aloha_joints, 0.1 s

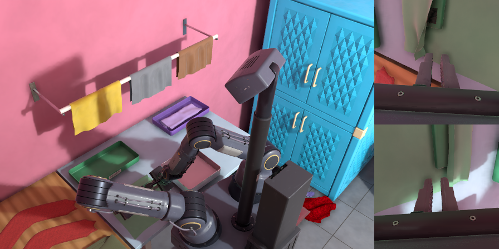R joints -71 73 -30 111 -106 10 70, 417 76 27, 55 1 -83, 83 2 55, 12. L joints 49 45 28 133 -155 37 25, 418 282 27, 55 0 -83, -83 -2 -55, 12. Torso joints 511. Base. Camera -489 762 1351, 55 -53 -65, -69 -73 2
[0.849, 0.791, 0.486, 2.316, -2.712, 0.649, 0.429, 0.11, -1.243, 1.282, -0.525, 1.932, -1.845, 0.176, 1.230, 0.11, 0.511, 0.000, 0.000, 0.000]

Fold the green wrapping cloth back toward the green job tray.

[0.852, 0.791, 0.486, 2.325, -2.713, 0.656, 0.431, 0.11, -1.239, 1.274, -0.516, 1.940, -1.850, 0.180, 1.234, 0.11, 0.511, 0.000, 0.000, 0.000]
